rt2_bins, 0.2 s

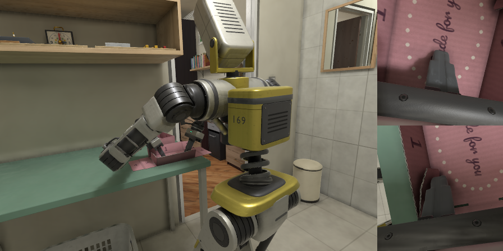R 380 -17 35, 6 50 -87, 99 -12 0, 0. L 450 82 17, -4 -43 -90, -99 13 -2, 0. Base. Camera -424 482 372, 82 -53 -20, -55 -83 -5

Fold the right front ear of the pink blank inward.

0 152 122 134 128 128 128 255 128 128 128 128 128 128 255 128 128 128
